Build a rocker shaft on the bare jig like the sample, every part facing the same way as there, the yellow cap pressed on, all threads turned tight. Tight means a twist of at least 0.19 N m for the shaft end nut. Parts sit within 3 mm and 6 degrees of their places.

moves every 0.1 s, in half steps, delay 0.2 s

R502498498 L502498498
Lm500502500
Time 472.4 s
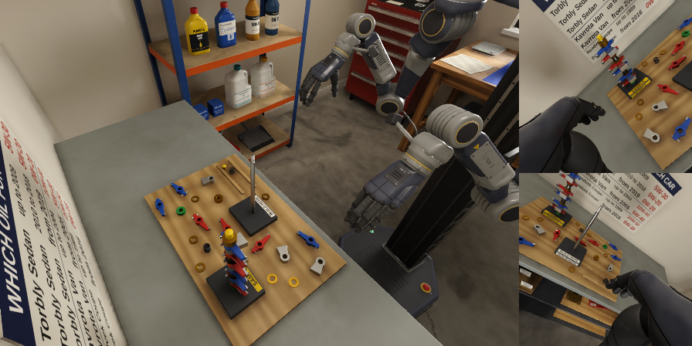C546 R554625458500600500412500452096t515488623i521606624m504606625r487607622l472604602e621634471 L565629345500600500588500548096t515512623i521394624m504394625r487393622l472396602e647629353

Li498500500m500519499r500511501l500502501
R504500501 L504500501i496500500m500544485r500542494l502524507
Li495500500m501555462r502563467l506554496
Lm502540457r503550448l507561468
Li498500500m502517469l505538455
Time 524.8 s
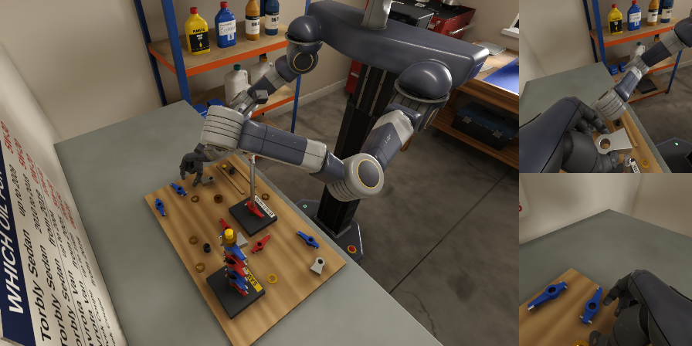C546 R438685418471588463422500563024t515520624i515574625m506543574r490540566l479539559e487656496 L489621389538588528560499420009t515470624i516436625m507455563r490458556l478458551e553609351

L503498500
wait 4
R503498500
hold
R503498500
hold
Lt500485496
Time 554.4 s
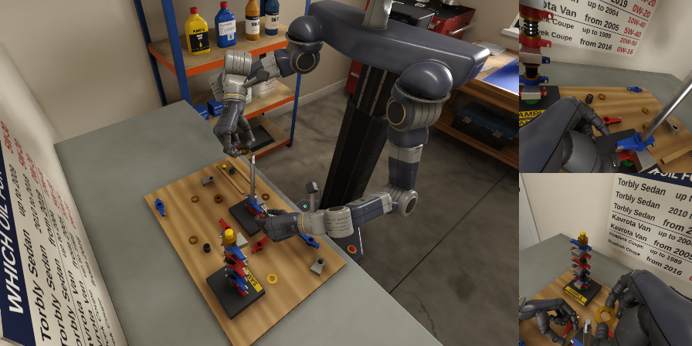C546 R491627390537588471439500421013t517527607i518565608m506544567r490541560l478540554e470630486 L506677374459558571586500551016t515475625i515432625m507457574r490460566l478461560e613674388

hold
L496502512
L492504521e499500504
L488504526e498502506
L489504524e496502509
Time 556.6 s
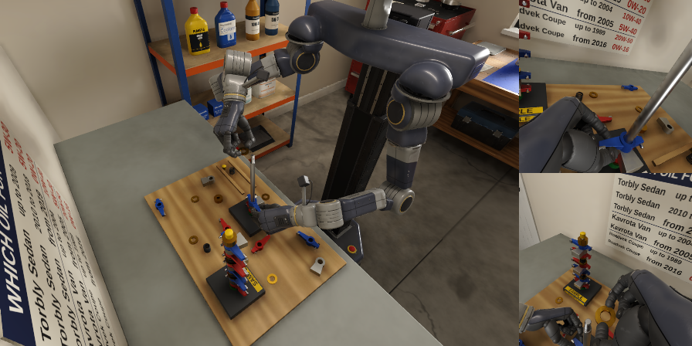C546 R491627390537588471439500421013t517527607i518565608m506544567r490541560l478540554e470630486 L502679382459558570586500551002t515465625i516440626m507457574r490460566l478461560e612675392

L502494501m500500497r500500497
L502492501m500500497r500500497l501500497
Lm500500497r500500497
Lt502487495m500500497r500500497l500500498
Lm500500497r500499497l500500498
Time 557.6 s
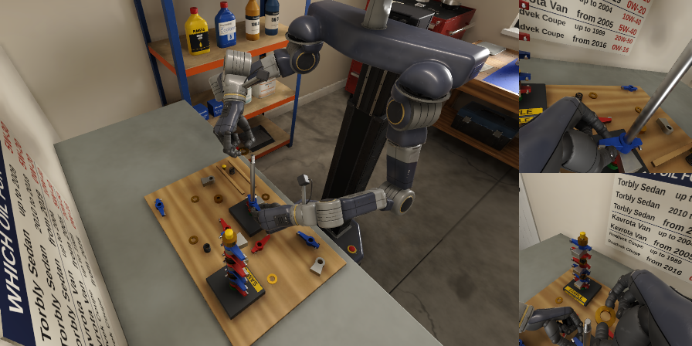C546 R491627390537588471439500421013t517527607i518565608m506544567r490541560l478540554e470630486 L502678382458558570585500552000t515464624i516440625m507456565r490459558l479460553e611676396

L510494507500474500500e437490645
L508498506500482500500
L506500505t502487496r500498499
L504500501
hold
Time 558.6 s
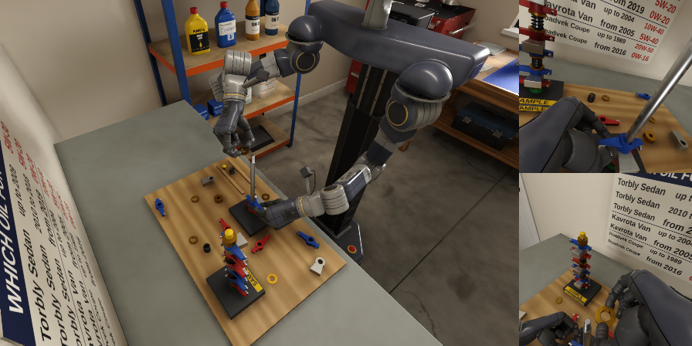C546 R491627390537588471439500421013t517527607i518565608m506544567r490541560l478540554e470630486 L503678383444558560573500568001t515463624i516440625m507455563r490457556l478459551e600674426

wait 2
Lt501491497i501509497
Lt500498499i500502499
Lt500501500i500499500
Lt500502500i500498500
Lt500503500i500497500
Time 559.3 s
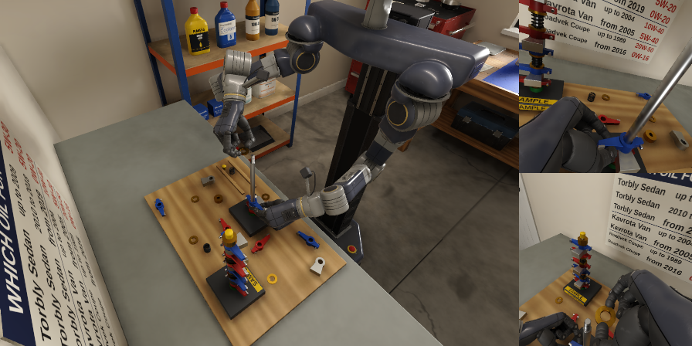C546 R491627390537588471439500421013t517527607i518565608m506544567r490541560l478540554e470630486 L503679383444558560573500568002t515464624i516440625m507455563r490457556l478459551e600674425

Lt500507500i499495500m500500501r500501501l500500501
Lt500508500i499494500m500500502r500502503
Lm500501507r500503504l501502505
Lt500504500i500498500m500501505r500501506l500501504
Lm500503505r500501504l500501502
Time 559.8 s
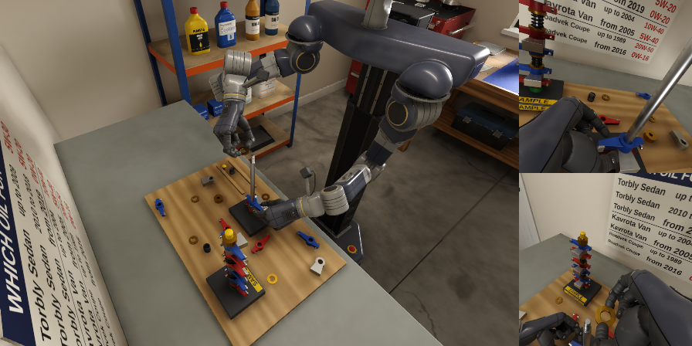C546 R491627390537588471439500421013t517527607i518565608m506544567r490541560l478540554e470630486 L503679383444558560573500568014t515473624i515432625m507456566r490459559l478459553e600674425

L504500498m499501504l500500502
L510496490r500500502
L518494479r500500502
L527492467m500499502r500500502l500500502
L528490466r500500502
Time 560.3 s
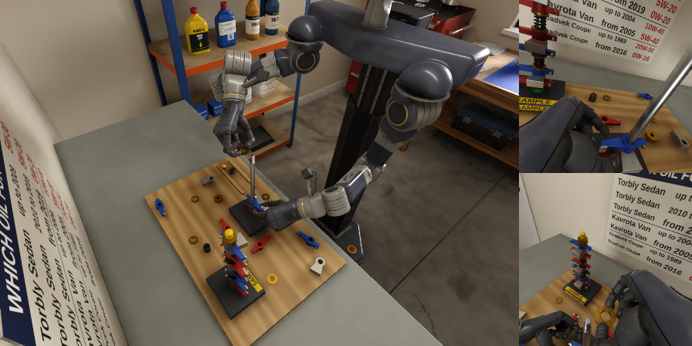C546 R491627390537588471439500421013t517527607i518565608m506544567r490541560l478540554e470630486 L504678381444558560573500568015t515475624i515431625m506458572r490460563l478460557e600674425

L517494480
Lm500499501l501500501
hold
Ll501501501
hold
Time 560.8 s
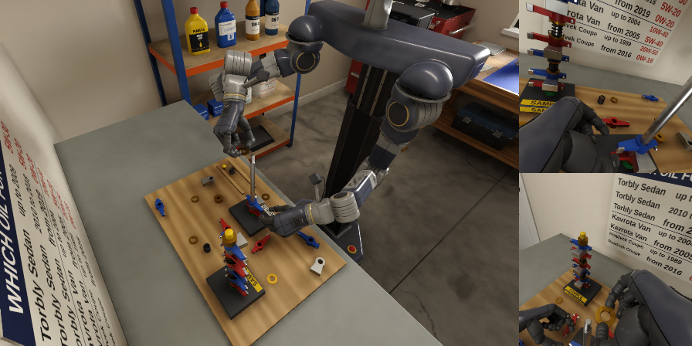C546 R491627390537588471439500421013t517527607i518565608m506544567r490541560l478540554e470630486 L508677376444558560573500568016t515475624i515431625m506457574r490460566l478460559e602676420

hold
R513498500
R527498497
R534500495 L504498501
R528500496
R520504497
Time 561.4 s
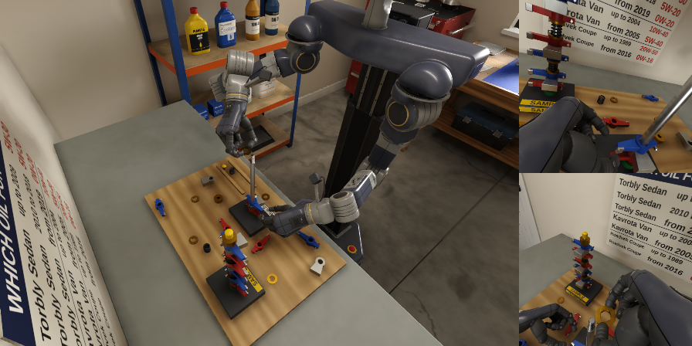C546 R493627389537588471439500421013t517527607i518565608m506544567r490542560l478540554e470630484 L508677376444558560573500568016t515475624i515431625m506456574r490460566l479461560e602676420

R508510499
R502516501
R500522503
R503524502
R503522502
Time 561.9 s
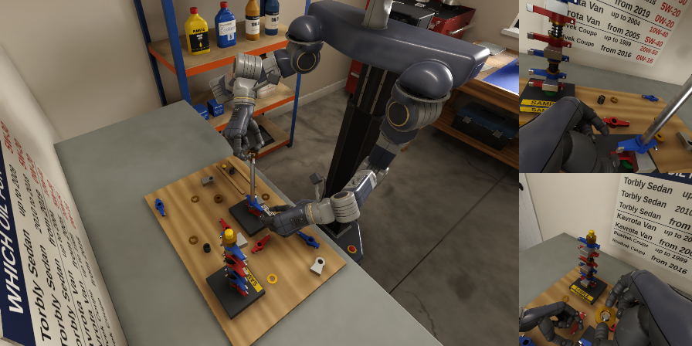C546 R497630389537588471439500421013t517527607i518565608m506544567r490541560l478540554e471632484 L508677376444558560573500568016t515475624i515431625m506456574r490460566l479461560e601675420

R502516501
R502512501
R502506501
hold
hold
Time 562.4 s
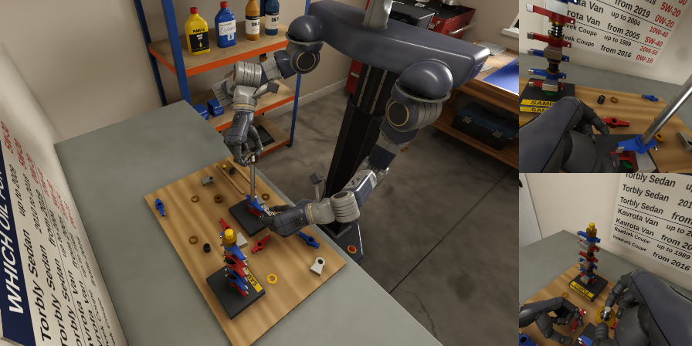C546 R497635389537588471439500421013t517527607i518565608m506544567r490541560l478540554e472636485 L508677376444558560573500568016t515475624i515431625m506456574r490460566l479461560e601675420

R501500498
R501502498
R502504501
R502504501
R502504501
R502504501
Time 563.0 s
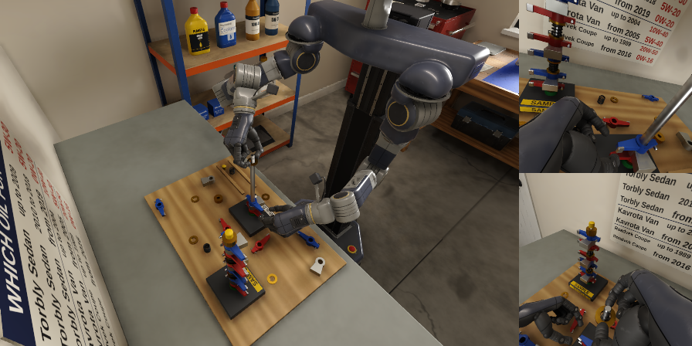C546 R497636389537588471439500421013t517527607i518565608m506544567r490541560l478540554e472636485 L508677376444558560573500568016t515475624i515431625m506456574r490460566l479461560e601675420

hold
hold
hold
R503512500e501502506
R503528500
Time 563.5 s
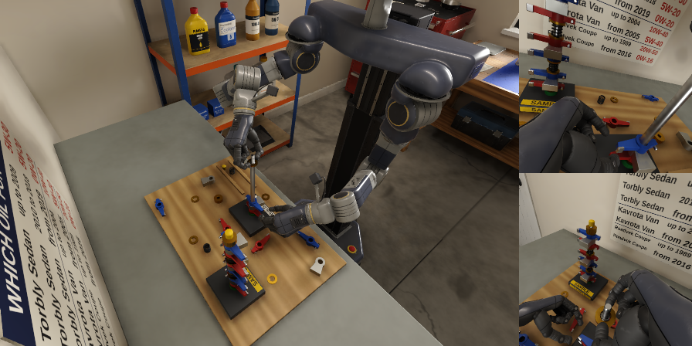C546 R497637389537588471439500421013t517527607i518565608m506544567r490541560l478540554e473637486 L508677376444558560573500568016t515475624i515431625m506456574r490460566l479461560e601675420

R502546501
R502560501
R502576501
R502588501e536548532
R502592501e539546531
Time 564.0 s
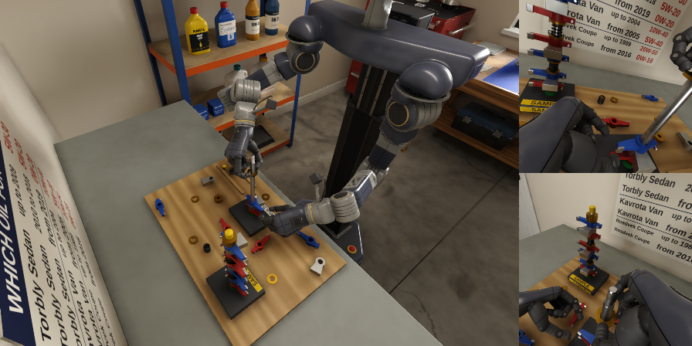C546 R497651388537588471439500421013t517527607i518565608m506544567r490542560l478540554e478646491 L508677376444558560573500568016t515475624i515431625m506456574r490460566l479461560e601676420

R502590501e541544528
R502580501
R503564502
R502546501
R502532501
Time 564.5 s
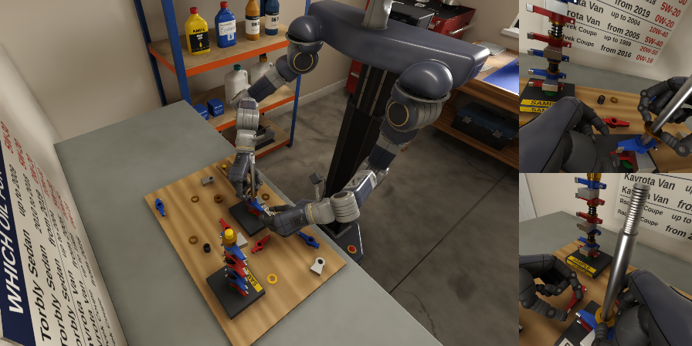C546 R497672388538588471439500421013t517527607i518565608m506544567r490542560l478540554e487655497 L508677376444558560573500568016t515475624i515431625m506456574r490460566l479461560e602676420

R502516501
hold
hold
R502498501
hold
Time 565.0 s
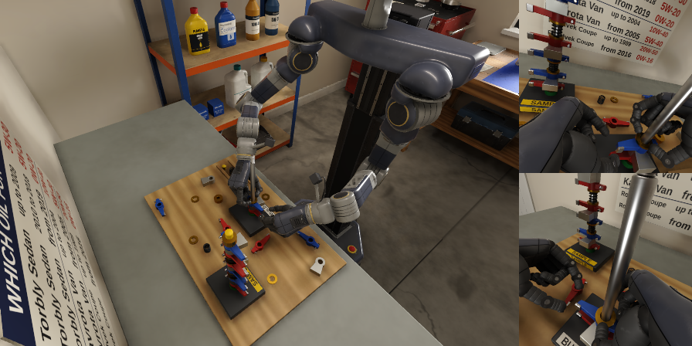C546 R497678389537588471439500421013t517527607i518565608m506544567r490541560l478540554e491659499 L508677376444558560573500568016t515475624i515431625m506456574r490460566l479461560e602676420

Ri500498500 L498496493t500503500i500497500
Rt499500500i500499500 L493488482
Rt500498500i500502500 L499478467
Rt500496501i500503500 L516464455500498500500
Rt500495500i500506499m500500501r500500501 L529448444498494496500
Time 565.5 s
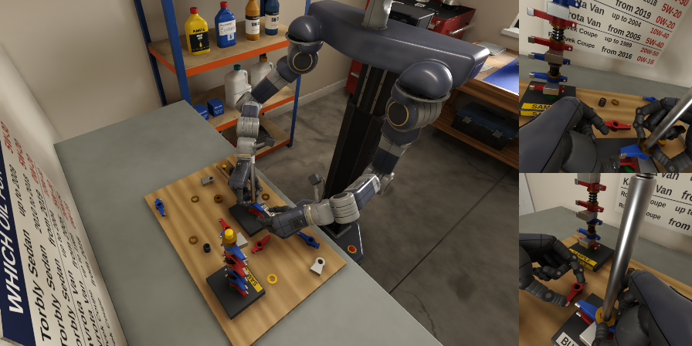C546 R497678389537588471439500421013t517527607i518565608m506544567r490541560l478540554e491659499 L507675373445558560574500568020t514477624i515429625m506456574r490460566l479461560e605677414

Rt499496500i499506500m500500504r500499503l500500502 L535434439492490491500e541480394
R502494501m500500505r500499505 L517436443487486488500e531470384
R502484501i499502500m500500505 L481444451486482485500e507460376
R494478505l500500502 L443466470486480485500e474458387
R482480514m500500502r500500502 L415498494486478485500e444464414
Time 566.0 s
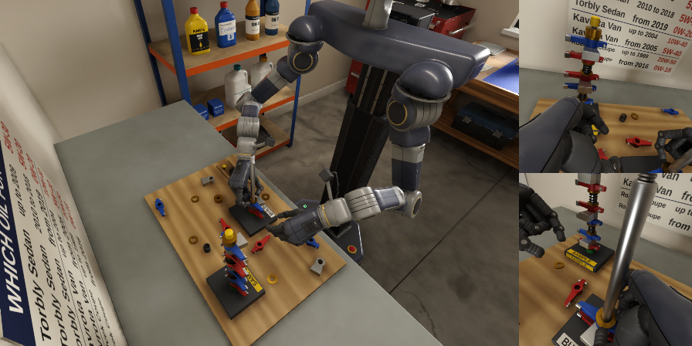C546 R497676388537588471439500421022t516521607i517572608m506543572r490540564l478540556e491658499 L511660356445568549566499575020t514478624i515429625m506456574r490460566l479461560e615670379

R461484526500502500500 L403524513487478483500
R441486536m500500501l501500501e489482532 L403538520486478482500
R425496541500502500500l501500501e490480537 L409546519486478482500
R411510543500504500500e497486538 L413556517489480482500
R405520544500506500500l500499501e502490534 L423562513490482483500
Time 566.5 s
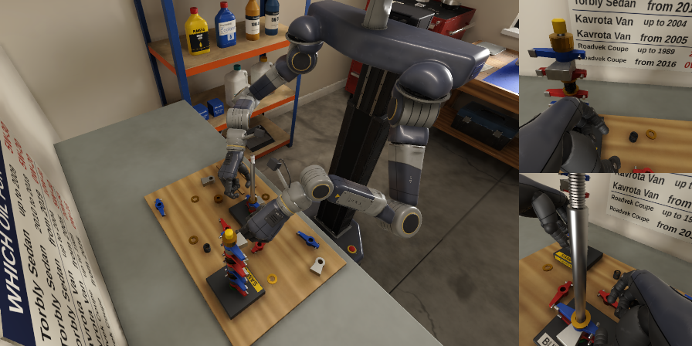C546 R484673395537588470438500422022t516521607i517573608m506543574r490540566l479540558e488655505 L486666356449581529550500587020t514478624i515428625m506456574r490460566l479461560e596661362

R403526543500506500500 L436564505491484486500
R405532544500504500500 L454560498496488489500
R406536543500504500500 L472552494498492493500
R411536539502506501500 L486534495
R422536535 L497516498
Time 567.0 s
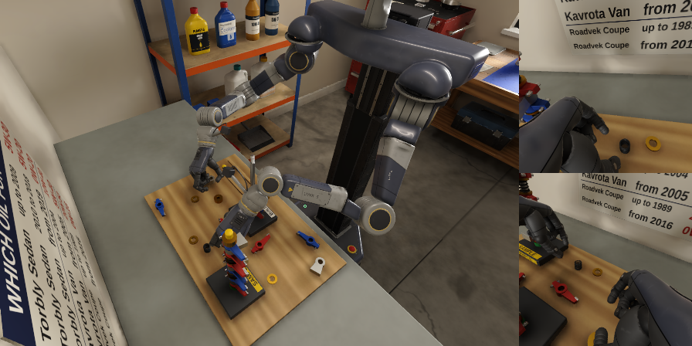C546 R460680405536588469435500424022t516521607i517573608m506543574r490540566l478539559e489653512 L470680357456588519539500592020t514478624i515428625m506456574r490460566l479461560e580657361

R436532530499502502500e491492498
R452526522499502502500
R469518515
R488506506
hold
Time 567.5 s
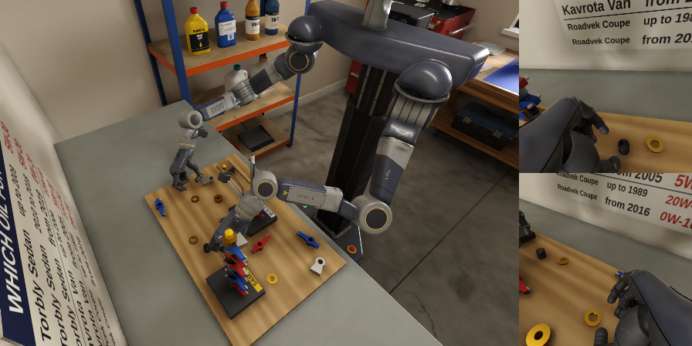C546 R441689413535588468433500426022t516521607i517573608m506543574r490540566l478539559e487652512 L469683356457588518538500592020t514478624i515428625m506456574r490460566l479461560e578657362

hold
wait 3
R504498498
hold
hold
hold
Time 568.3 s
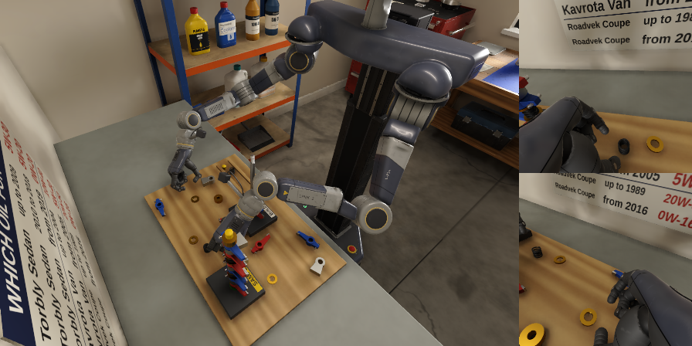C546 R440689413535588468432500426022t516521607i517573608m506543574r490540566l478539559e487651512 L469683356457588518538500592020t514478624i515428625m506456574r490460566l479461560e579657362

L484522501
L467546501
L470548503e474492505
L481536506
L492526504
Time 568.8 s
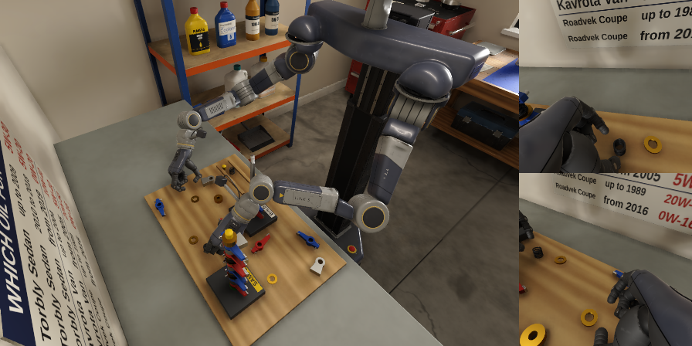C546 R441689413535588468432500426022t516521607i517573608m506543574r490540566l478539559e487651511 L466688356457588518539500592020t514478624i515428625m506456574r490460566l479461560e576657363

L500516503
L503508500500498500500
hold
hold
hold
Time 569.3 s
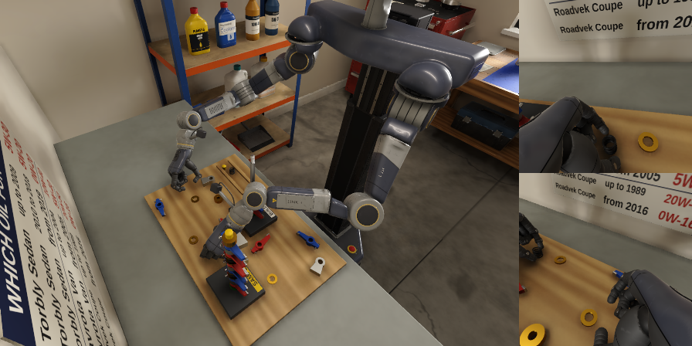C546 R441689413535588468432500426022t516521607i517573608m506543574r490540566l478539559e487651512 L463695357457588518538500592020t514478624i515428625m506456574r490460566l479461560e574657364

Lt501496500i500503500
Lt501495500i500504500
Li500504500
Lt500496500i500504500
Lt500496500i500504500
Li500504500
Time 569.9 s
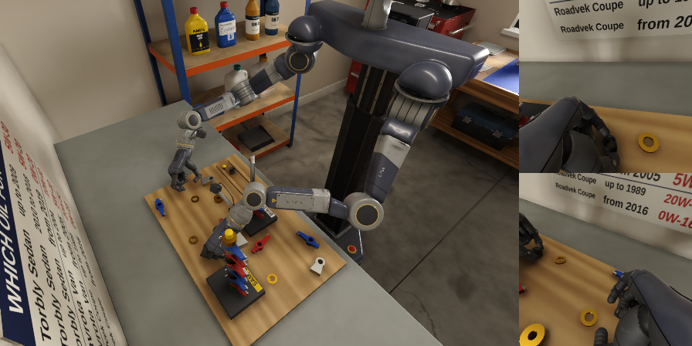C546 R441689413535588468432500426022t516521607i517573608m506543574r490540566l478539559e487652512 L462695357457588518538500593014t515473624i515432625m506456574r490460566l479461560e574657364

Lt500496500i500505500
Li500505500
Lt500499500i500502500
Lt500495498i500505498m500500499r500500499l500500499
Lt501490497i502509497m500500497r500500497l500500497
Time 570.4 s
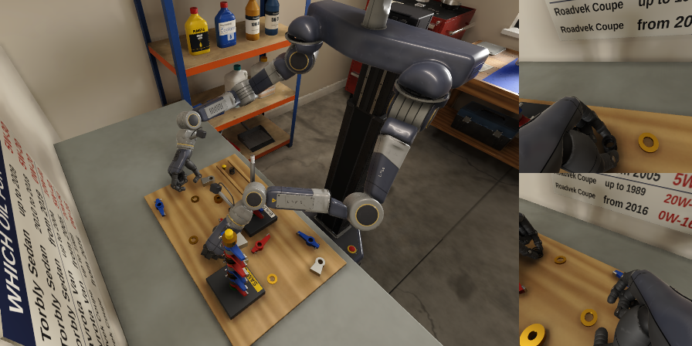C546 R441689413535588468432500426022t516521607i517573608m506543574r490540566l478539559e487651512 L462695357457588518538500593008t515470625i515437626m506456574r490460566l479461560e574657364

Lt501489497i502510497l501500497
L502496501t501489497i502510497m500500497r500500497
L502490501m500500497r500500497l501499497
L502480501m500500497
L506470502500502500500i501511497m500500497r500500497l500500498
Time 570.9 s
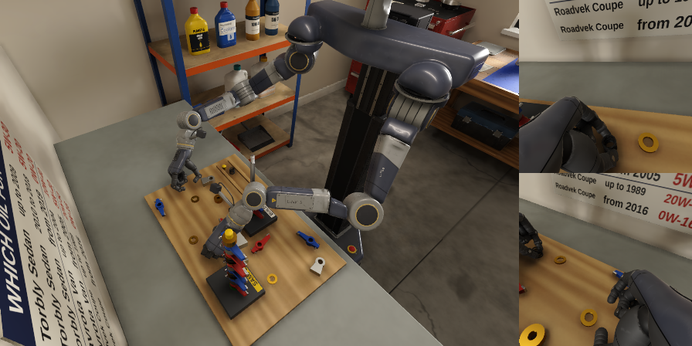C546 R441689413535588468432500426022t516521607i517573608m506543574r490540566l478539559e487652512 L462695357457588518538500593007t515468624i516438625m506456570r490460562l479461556e574657364

L509460504500504500500m500500497r500500497l500500498
L519444511500510500500
L529430519500518500500m500500497r500499498l500499498e517490477
L538418526500524500500e523488472
L547414530500528500500m500500497r499499498e526488472
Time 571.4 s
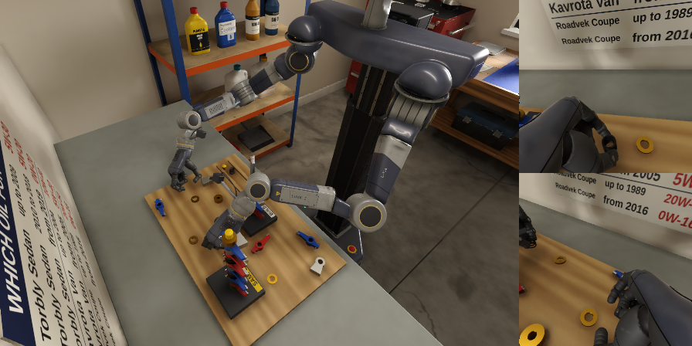C546 R441689413535588468433500426022t516521607i517573608m506543574r490540566l478539559e487651512 L466682359458588521545500589007t515469624i516438625m506456566r491460558l479460553e576655361

L552412534500532500500e526486472
L555410533500534500500m500499498r500499499l500499499e521480471
L555408530500534500500e515474469
L551408528501534498500e509468467
L548406526501534498500r499498499e502462467
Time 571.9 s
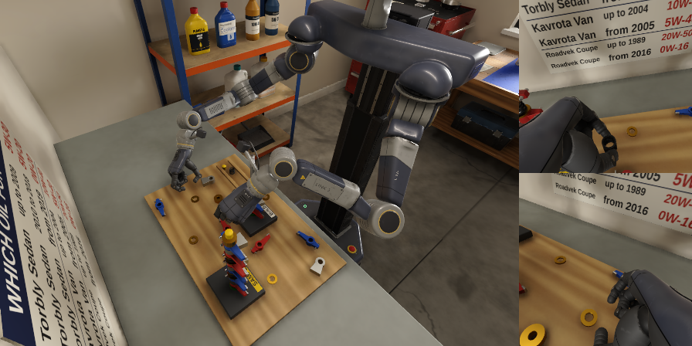C546 R441689413535588468432500426022t516521607i517573608m506543574r490540566l478539559e487651511 L478660368465589530566501575007t515469624i516438625m507455563r490459556l478459551e582652355

L546404522501534498500e496456465
L545402520502534501500e489448467
L540402520502532501500e488446469
L535412526500526500500
L533430532501520498500
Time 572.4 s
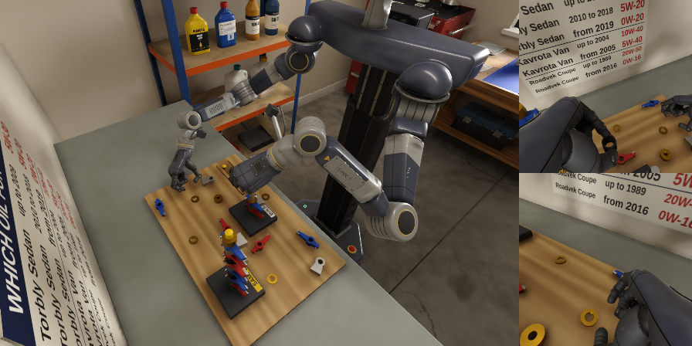C546 R441689413535588468432500426022t516521607i517573608m506543574r490540566l478539559e487651511 L492632375477589540588501548007t515469624i515438625m507455562r490457556l478458551e582639345

L528456536501514498500
L523478532
L513490520502502501500
L505496506
hold
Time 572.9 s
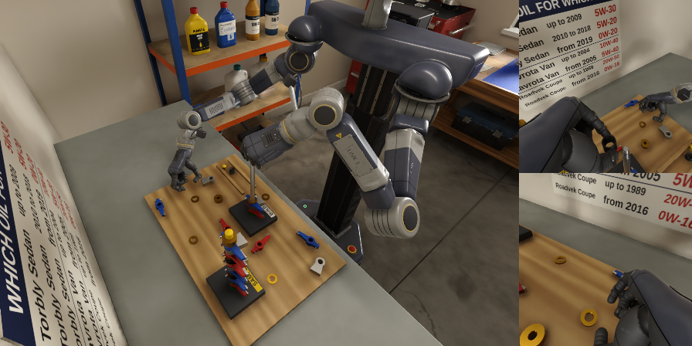C546 R441689413535588468432500426022t516521607i517573608m506543574r490540566l478539559e487651511 L498622383482589543592500539007t515469624i515438625m507455562r490457556l478458551e579633342

L503500500
R504504498 L503500502
R510524483 L500500513
R518542469 L498500523
R519546471 L498500523
R515538483 L500502520
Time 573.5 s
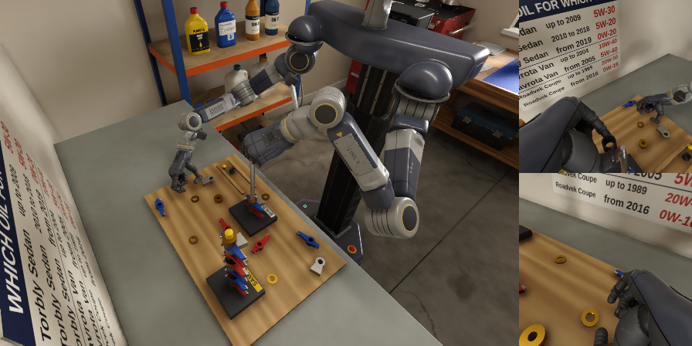C546 R441691412535588468432500426022t516521607i517573608m506543574r490540566l478539559e487652510 L498622384482588543592500539007t515469624i515438625m507455562r490457556l478458551e578633343

R510524493 L500506513
R507514498 L502510504
R503508500 L503518502
L503524500
L503526500e516516502
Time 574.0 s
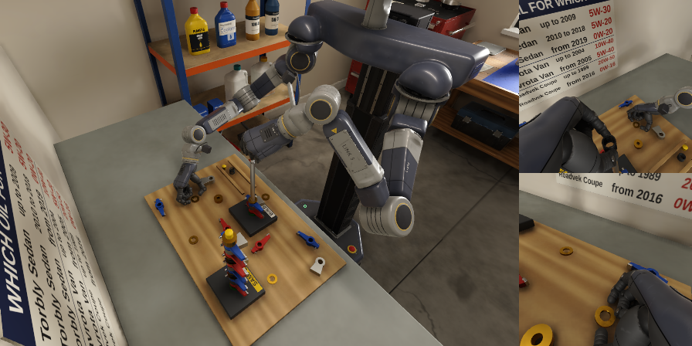C546 R444701407535588468432500426022t516521607i517573608m506543574r490540566l478539559e490656507 L497623388482588543592500539007t515469624i515438625m507455562r490457556l478458551e577635344

L500528500
L502538501
Ri500501500 L502548501
Rt500500499 L503564500
L501576498
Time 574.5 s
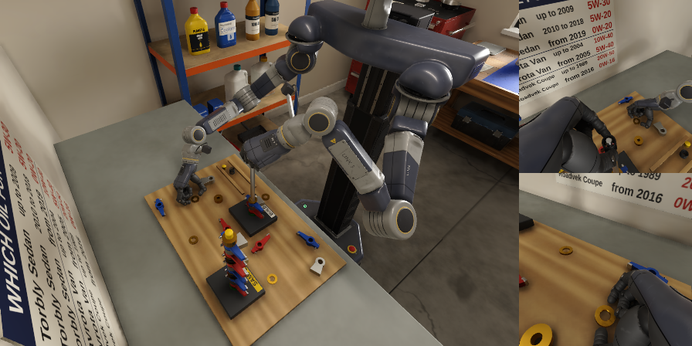C546 R444701407535588468432500426022t517521607i517573608m506543574r490540566l478539559e489656507 L497631388482588543592500539007t515469624i515438625m507455562r490457556l478458551e580639346

L501586498e543554532
L502590501e547552534
Rt500500501 L503586502t502490497
Rt499500501 L502580501
L503568500
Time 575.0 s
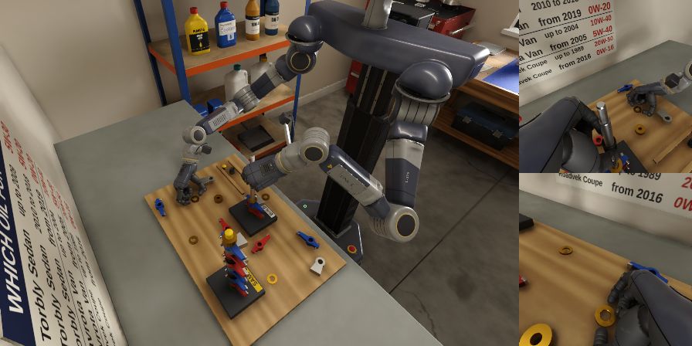C546 R444701407534588468432500426022t517521606i517573607m506543574r490540566l478539559e490656507 L497653388482588543592500539007t515469624i515438625m507455562r490457556l478458551e591654354

Rt499500501 L503554500
L501540498
L502528501
Ri499501501 L502512501
L502502501
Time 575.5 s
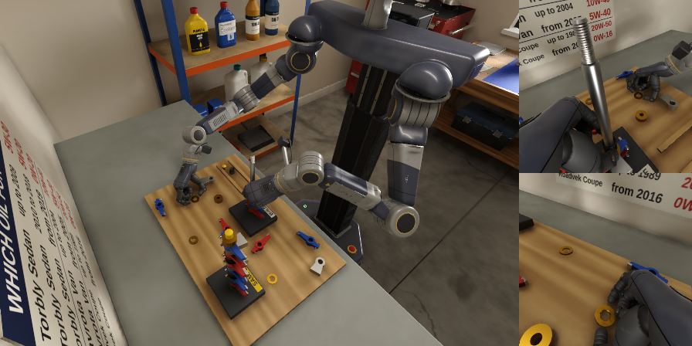C546 R444701407534588468432500426022t517521606i517573607m506543574r490540566l478539559e489656507 L497670388482588543592500538007t516469624i515438625m507455562r490457556l478458551e599663364

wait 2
Rt500505500i500495500 Lt501495499i501505499
Ri501495500 Lt500501500i500501500
Ri501495500 Lt500502500i500499500
Ri501495500 Lt500503500i500498500
Rt500503500i500495500 Lt500503500i500496500
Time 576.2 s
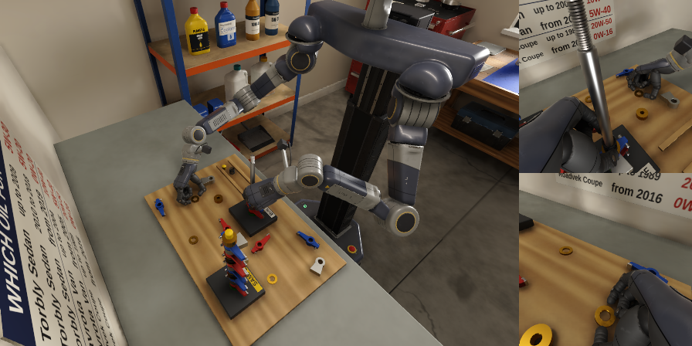C546 R444701407534588468432500426019t517523607i517570608m506543574r490540566l478539559e489656507 L497672388482588543592500539008t516469624i516437626m507455562r490457556l478458551e600664365

Rt500503500i500495500 Lt500507500i500492500m500500502r500501502l500501502
Rt500504500i500495500 Lt500508500i500491500m500501506r501504503l501503503
R503502500t499500500i500499500 Lr500501505l501502505
Rt499502499i500497499m500500499r500500499 Lm500500506r500501503l500501503
Rt500505498i501495497m500500497r500500497l501500497 Lt500502500m500500506r500499505l500500502
